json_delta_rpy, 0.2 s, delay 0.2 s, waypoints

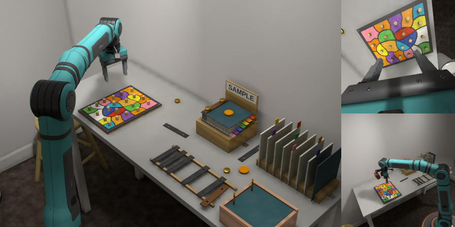R 632 378 181, 0 0 -100, -98 19 0, 80. Base. Camera -379 -1063 1212, 55 60 -58, 72 -70 -4

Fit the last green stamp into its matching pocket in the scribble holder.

{"done": true}
